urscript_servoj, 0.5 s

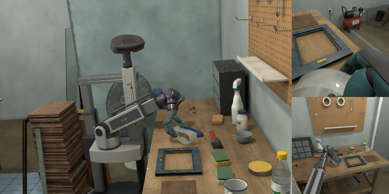R joints -67 117 83 140 99 -64, 394 484 63, 33 47 -82, 66 -74 -16, 36, tips 16 18 122, 21 68 123, 3 69 123, -13 66 120, -28 65 108. Torso joints 365. Camera 2013 525 745, -95 -12 -27, -9 99 -10
servoj([-1.1685, 2.0360, 0.083, 2.4490, 1.7349, -1.1103])
rq_move(157)
set_thumb([0.016, 0.018, 0.122])
set_index([0.021, 0.068, 0.123])
set_middle([0.003, 0.069, 0.123])
set_ring([-0.013, 0.066, 0.120])
set_little([-0.028, 0.065, 0.108])
set_torso([0.365])

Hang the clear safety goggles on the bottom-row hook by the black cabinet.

servoj([-1.1688, 2.0403, 0.085, 2.4496, 1.7385, -1.1127])
rq_move(197)
set_thumb([0.015, 0.038, 0.117])
set_index([0.020, 0.058, 0.121])
set_middle([0.004, 0.063, 0.121])
set_ring([-0.013, 0.062, 0.119])
set_little([-0.027, 0.065, 0.108])
set_torso([0.413])
